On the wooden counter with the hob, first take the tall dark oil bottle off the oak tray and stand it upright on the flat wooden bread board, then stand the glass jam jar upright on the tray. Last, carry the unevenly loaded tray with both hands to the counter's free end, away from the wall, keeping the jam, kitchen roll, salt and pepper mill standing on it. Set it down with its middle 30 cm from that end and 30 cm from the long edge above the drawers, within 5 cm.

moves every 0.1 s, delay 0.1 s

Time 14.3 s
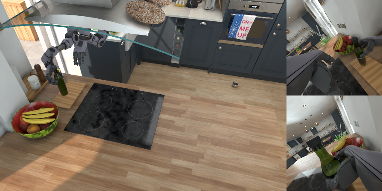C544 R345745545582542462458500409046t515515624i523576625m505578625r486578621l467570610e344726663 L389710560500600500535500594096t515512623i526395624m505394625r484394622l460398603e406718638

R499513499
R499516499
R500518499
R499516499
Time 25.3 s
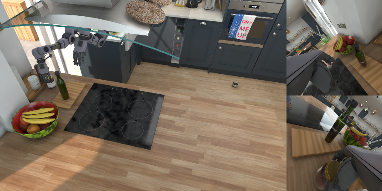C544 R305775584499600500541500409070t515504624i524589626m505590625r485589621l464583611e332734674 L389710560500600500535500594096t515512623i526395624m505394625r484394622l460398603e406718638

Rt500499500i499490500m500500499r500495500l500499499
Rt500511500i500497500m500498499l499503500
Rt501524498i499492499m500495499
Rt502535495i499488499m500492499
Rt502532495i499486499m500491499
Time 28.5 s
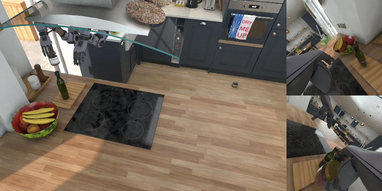C544 R326719591506599487540486409061t515509624i524584625m505586625r486580622l465580609e344729666 L389710560500600500535500594096t515512623i526395624m505394625r484394622l460398603e406718637

Rt503531494m500489499r500496499 B528502462
B539502448
B545501439
B549501432
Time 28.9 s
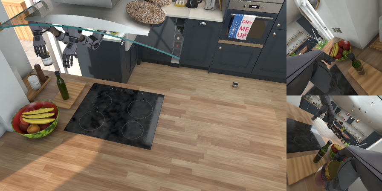C544 R313719590505599487532486406061t515509624i524584625m505586625r486579622l465580609e335729663 L373710554500600500543500590096t515512623i526395624m505394625r484394622l460398603e393718628

B550501431
B548501435
B542501443
B534501453
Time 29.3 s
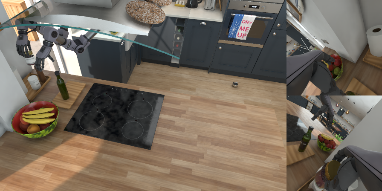C544 R277719592502599486510486401061t516509624i524584625m505586625r486579622l465580609e317729658 L327710543500600500562500578096t515512623i526395624m505394625r484394622l460398603e367718612

B523500467
B512500483
hold
hold
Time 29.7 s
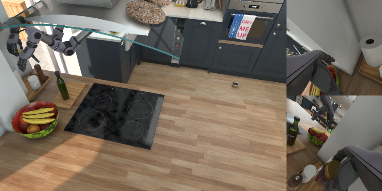C544 R260719597500599486499486401061t516509624i524584625m505586625r486579621l465580609e308729658 L305710542500600500570500571096t515512623i526395624m505394625r484394622l460398603e352718607

hold
hold
hold
R500499500
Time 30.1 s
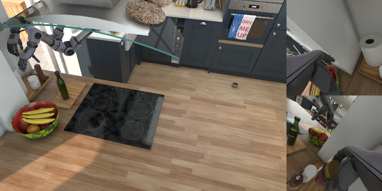C544 R261719597500599486499486401061t516509624i524584625m505586625r486579621l465580609e308729658 L306710543500600500570500571096t515512623i526395624m505394625r484394622l460398603e353718607

R500503500501500500500
R499509500502500500500
R499518499503500500500
R499527499505500500500
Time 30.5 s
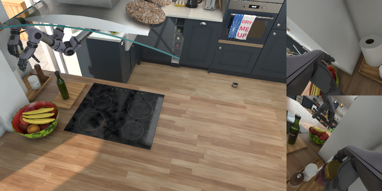C544 R261723597500599488499488401061t516509624i524584625m505586625r486579621l465580609e309730658 L306710543500600500570500571096t515512623i526395624m505394625r484394622l460398603e353718607

R499534499506500500500
R499538499506500500500
R499540499505500501500
R499539500503500501500
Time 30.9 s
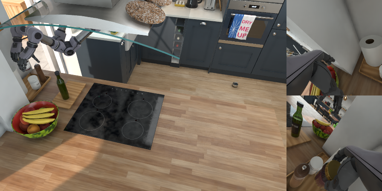C544 R261737597501600496499496400061t516509624i524584625m505586625r486579621l465580609e313733660 L306710542500600500570500571096t515512623i526395624m505394625r484394622l460398603e353718607

R499538500502500500500
R499536500
R500535500
R500534500
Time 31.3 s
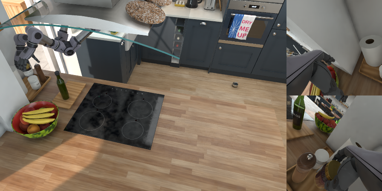C544 R260754597501600500499500400061t516509624i524584625m505586625r486579621l465580609e316738664 L306710543500600500570500571096t515512623i526395624m505394625r484394622l460398603e353718607

R500530500
R500525500
R500518500
R499512500
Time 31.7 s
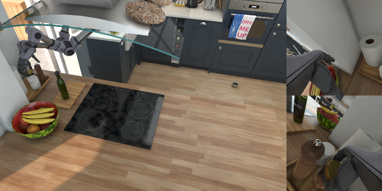C544 R261769597500600500500500400061t516509624i524584625m505586625r486579621l465580609e319741668 L306710543500600500570500571096t515512623i526395624m505394625r484394622l460398603e353718607

R499506499
R499503500
hold
hold
R500500500
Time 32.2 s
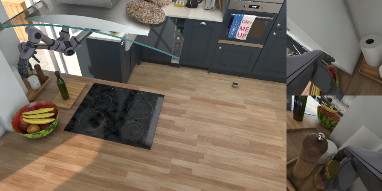C544 R260773597500600500500500400061t516509624i524584625m505586625r486579621l465580609e319742669 L306710542500600500570500571096t515512623i526395624m505394625r484394622l460398603e353718607

hold
R500498500
Rt501531495
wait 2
Rt501527496i499486499m500490499 L500502501501502500500t500499500i500501500m500501500r500501500l500501500
R499500500t500511500i500494500m500496500r500499500 L500505502502505500500t500496501i500504501m500504500r500505500l501503502
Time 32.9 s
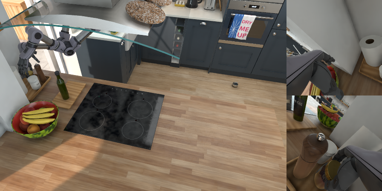C544 R261773597500600500499500400061t516509624i524584625m505586625r486579621l465580609e319742669 L306710543500600500570500571096t515512623i526395624m505394625r484394622l460398603e353718607

Rt501500500i500501500m500501500r500501500 L500510502503508499500t500493501i499507501m500508500r501508500l501505503
Rl500501500 L499515502504512499500t500491501i499509501m500510500r501510500l502507504
R499501500t500500499i500501500m500501500r500501500 L499519503504515499500t500489500i499510500m500511500r501510500l502507503
Rt499500500m500501500r500501500l500502500 L499522505505517499500t500489500i499510500m500511500r501510500l502507503
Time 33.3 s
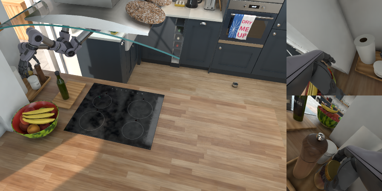C544 R260773597500600500499500400065t516507624i524586625m505588625r486580621l465580609e319742669 L306715544501600504579496562088t515505624i525402626m505402625r485402622l461403606e355720604

R498501500t499498500i500502500m500502500r500503500l499503500 L498524506504518500500t500489500i499510500m500511500r501510500l502508502
Rt499495500i501505500m500505500r499507500l499507500 L497525506503518501500t500489500i499510500m500511500r501511500l502509502
R498499501t499495500i501506500m500504500r499508500l499505500 L494526506501518502500t500489500i499511500m500511500r501511500l502510501
R499498500t499498500i500503500m500501500 L492528506499518503500t500489500i499510500m500511500r501511500l502509500
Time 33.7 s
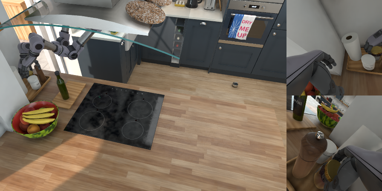C544 R260773597500600500500500400068t516505624i524588625m505589625r486582622l464583609e318742669 L305724546504600509591493541064t515493624i524414626m505414625r486413622l463413609e360724602

R500496500t500501500i500499500l500501500 L489530506498517503500t500490500i499510500m500511500r501511500l502510500
R500493500t500503500i500499500r500498500l500499500 L486532505496516503500t500492500i499505500m500505500r500505500l502508500
R500487501t500506500i500496500m500496500r501494500l501495500 L485530504495514503500t500498500i500504500m500503500r500504500l501503500
R500481504t500509500i499493500m500492500r501490500l502491500 L485531504494514503500t500502500l500502500
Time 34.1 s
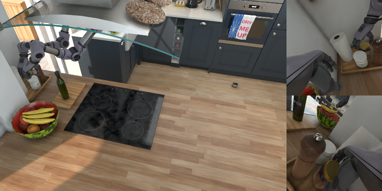C544 R259771597500600500499500400073t515503624i525591626m505591626r485589621l463587610e318741669 L300738548502600505599497513036t515479624i523428626m505428625r487428622l466426610e364728603

R500480509t500511500i499490500m500490500r501489500l502490500 L485531503494514503500t500497499i500504499m500503499
R499481516500501500500t500511500i500501500m500489500r501489500l502490500 L485532502495514503500t500499500i500501500m500501500l500500499
R498488524498503500500t500511500m500489500r500495500l501496500 L486531501497514504500t500498500i500501500l500501500
R498496528495506500500t500505500i500501500l500502500 L487531501499513504500i500499500
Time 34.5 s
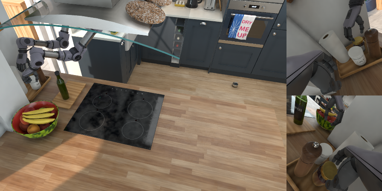C544 R259763601500600500499500400052t515515624i524583626m505581626r487576622l466575610e317742670 L293752549498600497600501491031t515477624i522431625m505430625r487430622l467428610e365730605

R498501530492509501500t500504499i499491499m500500499r500501500l500502500 L487532500501511505500l500501500
R498504528491511501500t500498500i500499500m500499500r500499500l500499500 L487531499502508507500
R499509523490511501500t500502500i500499500m500496500r500496500l501497500 L487530497503504509500
R498514519489509501500i500499500l501497500 L487530497504500509500
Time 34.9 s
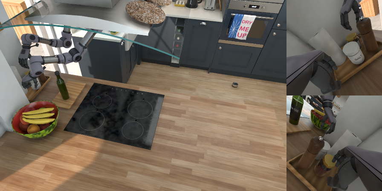C544 R258762612498600491488490401042t515521624i524582625m505575625r487574622l466576610e320749685 L287765550492600498597507475032t515477624i523430625m505430625r487430622l467429609e366730601

R499521514490506502500t500503500i499493500l501497500 L489528496505497508500
R499527510492504502500i499490500 L490523496504496508500
R499531505492502501500t500499500 L494516495503496506500
R498530503493501501500t501511498i500496499m500497499 L497510497502496504500
